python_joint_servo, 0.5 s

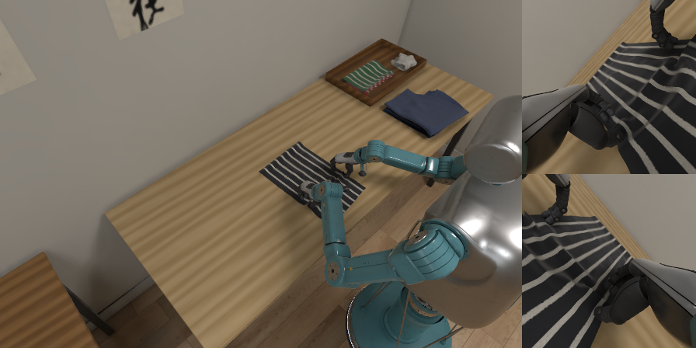R joints 35 12 -38 89 9 -70 27, 551 -85 22, 2 0 -100, 98 21 2, 37, tips 15 21 124, 21 73 125, 4 73 126. L joints 34 18 -41 94 9 -72 37, 543 118 21, 2 0 -100, -99 10 -2, 33, tips 15 -23 124, 21 -71 126, 4 -71 125. Torso joints 306. Base. Camera 28 792 1223, 48 -40 -78, -66 -75 -2
right.servo_j([0.610, 0.204, -0.666, 1.560, 0.160, -1.220, 0.475])
right.gripper.move(0.037)
right.move_thumb(0.015, 0.021, 0.124)
right.move_index(0.021, 0.073, 0.125)
right.move_middle(0.004, 0.073, 0.126)
left.servo_j([0.597, 0.311, -0.711, 1.643, 0.152, -1.251, 0.640])
left.gripper.move(0.033)
left.move_thumb(0.015, -0.023, 0.124)
left.move_index(0.021, -0.071, 0.126)
left.move_middle(0.004, -0.071, 0.125)
torso.move(0.306)
base.move(0.000, 0.000, 0.000)

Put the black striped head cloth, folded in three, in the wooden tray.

right.servo_j([0.603, 0.201, -0.669, 1.539, 0.152, -1.195, 0.476])
right.gripper.move(0.042)
right.move_thumb(0.015, 0.019, 0.124)
right.move_index(0.021, 0.075, 0.125)
right.move_middle(0.004, 0.075, 0.125)
left.servo_j([0.598, 0.303, -0.715, 1.616, 0.148, -1.237, 0.637])
left.gripper.move(0.042)
left.move_thumb(0.015, -0.019, 0.124)
left.move_index(0.021, -0.074, 0.125)
left.move_middle(0.004, -0.075, 0.125)
